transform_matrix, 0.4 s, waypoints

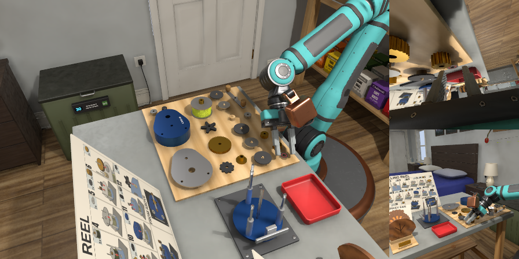R 329 220 883, 20 72 -67, -96 27 0, 32. Camera 750 708 1510, -22 -71 -66, -94 33 -4
matrix: -0.183 -0.962 0.204 0.329 -0.641 0.274 0.717 0.220 -0.746 0.000 -0.666 0.883; gripper: 0.032

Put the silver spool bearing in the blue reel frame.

matrix: -0.184 -0.962 0.200 0.330 -0.646 0.271 0.714 0.219 -0.741 0.002 -0.672 0.876
